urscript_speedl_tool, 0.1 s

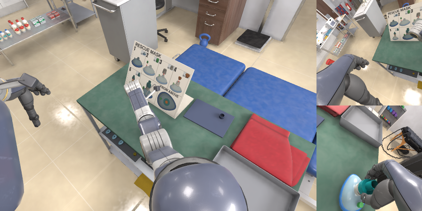R -56 785 459, -2 100 0, 59 1 -80, 31, tips 15 22 124, 24 68 125, 7 70 124, -10 43 56, -22 42 51. L -367 418 335, 0 100 0, 16 0 -99, 96, tips 15 12 123, 21 -106 124, 4 -106 125, -13 -107 122, -28 -104 102. Base. Camera 888, -4 79 61, 100 5 0

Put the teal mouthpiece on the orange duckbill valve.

speedl(in_tool([0.000, 0.000, 0.000, 0.00, 0.00, 0.00]), a=5) # right
rq_move(171) # right
set_thumb([-0.004, -0.061, 0.010]) # right
set_index([0.006, 0.032, 0.006]) # right
set_middle([0.000, 0.022, 0.006]) # right
set_ring([0.000, 0.000, 0.000]) # right
set_little([0.000, 0.000, 0.000]) # right
speedl(in_tool([0.000, 0.000, 0.000, 0.00, 0.00, 0.00]), a=5) # left
rq_move(0) # left
set_thumb([0.000, 0.000, 0.000]) # left
set_index([0.000, 0.000, 0.000]) # left
set_middle([0.000, 0.000, 0.000]) # left
set_ring([0.000, 0.000, 0.000]) # left
set_little([0.000, 0.000, 0.000]) # left
set_base([0.000, 0.000, 0.00])
